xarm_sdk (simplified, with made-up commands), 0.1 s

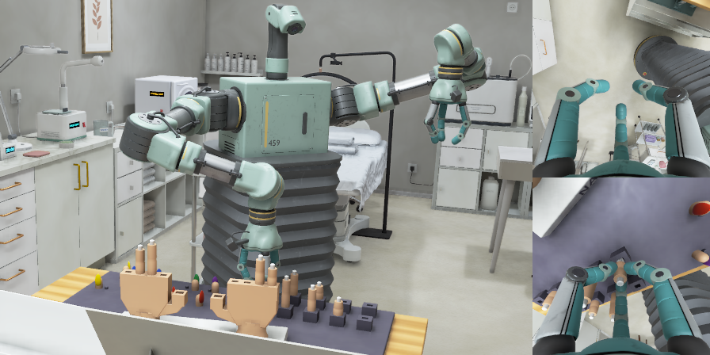R 445 -250 78, -1 0 -100, -97 24 1, 12, tips 0 -15 145, 11 6 146, -13 7 146. L 418 280 388, 0 0 -100, 0 -100 0, 39, tips 0 27 147, 24 -14 147, -24 -14 147. Base. Camera 1745 -935 653, -86 46 -22, 46 89 4
right.set_servo_cartesian([445.3, -249.9, 78.1, 179.6, 0.2, -103.8])
right.set_gripper_position(71)
right.move_thumb(0.0, -14.7, 145.5)
right.move_index(10.8, 6.3, 145.9)
right.move_middle(-12.6, 7.2, 145.6)
left.set_servo_cartesian([418.2, 279.8, 388.4, 180.0, 0.2, 0.0])
left.set_gripper_position(234)
left.move_thumb(0.0, 27.4, 146.8)
left.move_index(23.9, -14.0, 146.6)
left.move_middle(-23.8, -14.1, 146.6)
base.move(0.0, 0.0, 0.0)

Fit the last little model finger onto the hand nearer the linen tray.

right.set_servo_cartesian([445.3, -263.9, 134.9, 179.6, 0.1, -103.3])
right.set_gripper_position(63)
right.move_thumb(0.0, 5.3, 133.5)
right.move_index(-15.5, -9.3, 125.7)
right.move_middle(13.7, -7.7, 126.3)
left.set_servo_cartesian([417.9, 280.1, 388.5, 180.0, 0.2, 0.0])
left.set_gripper_position(236)
left.move_thumb(0.0, 27.3, 146.9)
left.move_index(24.1, -14.3, 146.7)
left.move_middle(-24.1, -14.3, 146.7)
base.move(0.1, 0.1, 0.0)
